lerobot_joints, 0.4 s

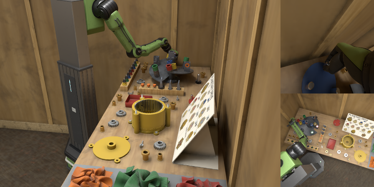R joints 22 11 75 -59 16, 621 -277 46, 4 -2 -100, 96 -29 5, 2, tips 15 33 124, 16 56 125, 6 45 63, -10 43 55. Torso joints 760. Base. Camera -1072 -1515 782, 65 62 -44, 68 -73 -2
{"j1.pos": 22.5, "j2.pos": 11.4, "j3.pos": 75.0, "j4.pos": -59.3, "j5.pos": 15.7, "grip.pos": 3, "thumb_x.pos": 15.1, "thumb_y.pos": 33.3, "thumb_z.pos": 123.9, "index_x.pos": 16.2, "index_y.pos": 56.4, "index_z.pos": 125.1, "middle_x.pos": 6.5, "middle_y.pos": 45.0, "middle_z.pos": 63.1, "ring_x.pos": -10.5, "ring_y.pos": 43.5, "ring_z.pos": 55.4, "t1.pos": 759.5, "forward.pos": 0.0, "left.pos": 0.0, "turn_left.pos": 0.0}

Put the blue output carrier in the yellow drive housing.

{"j1.pos": 22.8, "j2.pos": 11.7, "j3.pos": 74.3, "j4.pos": -59.0, "j5.pos": 19.6, "grip.pos": 0, "thumb_x.pos": 19.0, "thumb_y.pos": 51.4, "thumb_z.pos": 117.9, "index_x.pos": 19.3, "index_y.pos": 40.5, "index_z.pos": 118.5, "middle_x.pos": 6.4, "middle_y.pos": 45.1, "middle_z.pos": 63.1, "ring_x.pos": -10.5, "ring_y.pos": 43.5, "ring_z.pos": 55.4, "t1.pos": 759.5, "forward.pos": 0.0, "left.pos": 0.0, "turn_left.pos": 0.0}
